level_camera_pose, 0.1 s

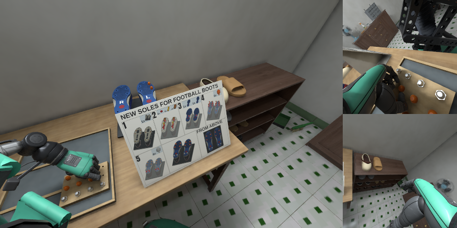R 462 2 207, 0 100 0, 34 0 94, 96, tips 15 -12 123, 21 106 124, 4 106 125, -13 107 122, -28 104 102. L -326 521 185, 0 100 0, -99 0 15, 15, tips 17 -26 107, 18 -68 108, 6 -43 74, -9 -40 65, -22 -39 59. Base. Head 20 39. Camera 553, -3 71 71, 100 4 0
R616501302500600500534500594096t500500500i500500500m500500500r500500500l500500500 L418630296500600500401500515015t500500500i500500500m500500500r500500500l500500500 B500500500 E500500

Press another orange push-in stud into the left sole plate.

L418632296500600500401500515014m501500500l500499499
